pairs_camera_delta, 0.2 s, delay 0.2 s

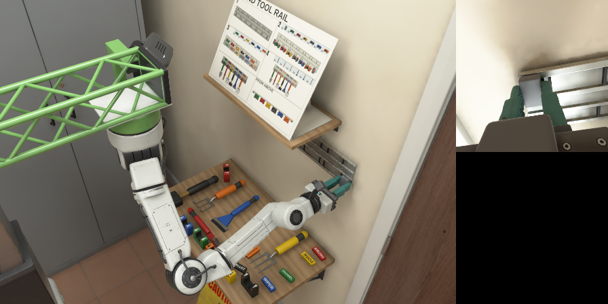R 361 100 1333, 81 -39 43, -58 -55 60, 27. Base. Camera 1375, 0 -74 -68

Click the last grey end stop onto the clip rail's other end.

position x=-4 y=+2 z=-2 rotation rx=+0.4 ry=+1.0 rz=+0.0 grip=-27 | base forward=+0 left=+0 turn_left=+0.0
